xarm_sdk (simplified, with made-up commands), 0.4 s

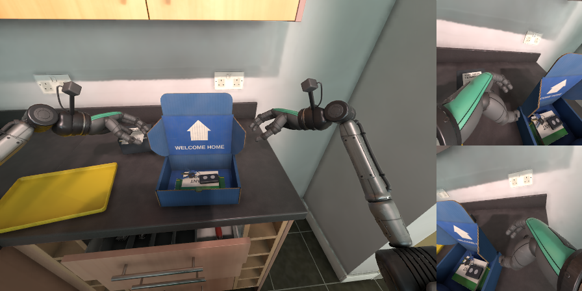R 575 -182 168, 4 77 -64, 100 -5 0, 52, tips 15 13 124, 24 80 125, 6 80 125, -10 40 66, -21 39 60. L 597 181 163, -5 -76 -64, -100 6 1, 52, tips 15 -13 124, 24 -80 125, 7 -80 125, -10 -40 66, -21 -39 59. Base. Head -6 33. Camera 119 -9 464, 80 -9 -60, -10 -99 1
right.set_servo_cartesian([574.5, -181.9, 168.3, 179.8, -50.0, 87.3])
right.set_gripper_position(463)
right.move_thumb(14.8, 13.0, 124.5)
right.move_index(23.7, 80.4, 125.4)
right.move_middle(6.1, 80.1, 125.2)
right.move_ring(-9.7, 40.3, 66.0)
right.move_little(-21.3, 39.1, 59.8)
left.set_servo_cartesian([597.2, 180.7, 163.1, 179.3, -49.9, -93.1])
left.set_gripper_position(462)
left.move_thumb(15.1, -13.0, 124.2)
left.move_index(23.6, -80.4, 125.5)
left.move_middle(6.7, -79.9, 125.0)
left.move_ring(-9.7, -40.3, 66.4)
left.move_little(-21.5, -39.2, 59.4)
base.move(0.0, 0.0, 0.0)
head.move(-6.0, 32.7)

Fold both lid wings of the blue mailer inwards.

right.set_servo_cartesian([574.0, -155.7, 170.4, 179.8, -50.0, 87.3])
right.set_gripper_position(466)
right.move_thumb(14.8, 13.2, 124.5)
right.move_index(23.7, 80.6, 125.5)
right.move_middle(6.1, 80.3, 125.2)
right.move_ring(-10.4, 40.0, 66.3)
right.move_little(-20.9, 39.1, 59.1)
left.set_servo_cartesian([595.7, 153.8, 165.8, 179.3, -49.9, -93.1])
left.move_thumb(15.1, -13.1, 124.2)
left.move_index(24.0, -80.6, 125.6)
left.move_middle(6.8, -80.1, 125.0)
left.move_ring(-9.7, -40.3, 66.5)
left.move_little(-21.3, -39.1, 59.1)
base.move(-0.1, -0.1, 0.0)
